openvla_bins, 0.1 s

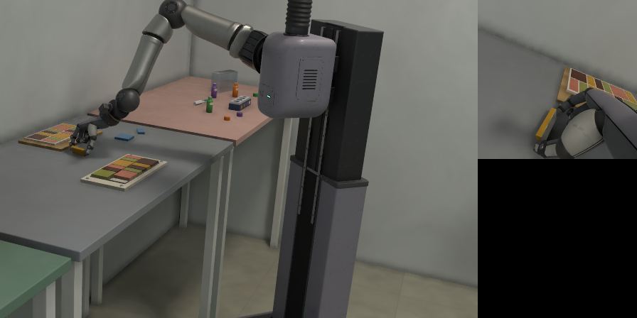R -464 -29 1892, -31 94 -11, -85 -22 47, 29, tips 12 10 104, 13 66 106, 6 38 53, -8 36 47. Base. Camera 605, 9 -95 -30

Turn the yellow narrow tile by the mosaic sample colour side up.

128 128 128 116 125 135 45 128 128 128 128 128 128 128 128 128 128 128 128 128 128 128
